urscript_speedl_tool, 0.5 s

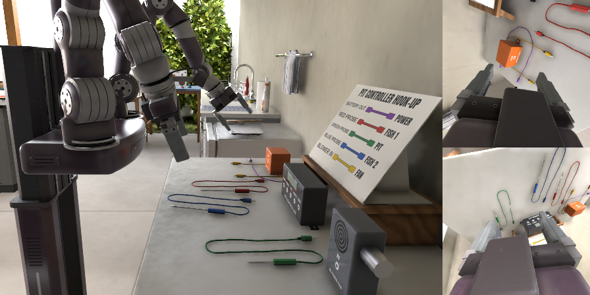R -84 178 699, 28 91 30, -13 -27 95, 94. L 71 218 1243, 62 78 5, -76 62 -19, 94. Base. Camera 444, 1 26 97, 100 -3 0

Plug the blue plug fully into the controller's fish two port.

speedl(in_tool([0.000, 0.000, 0.000, 0.00, 0.00, 0.00]), a=5) # right
rq_move(0) # right
speedl(in_tool([-0.146, 0.048, 0.033, -0.22, -0.52, -2.21]), a=5) # left
rq_move(0) # left
set_base([0.000, 0.000, 0.000])
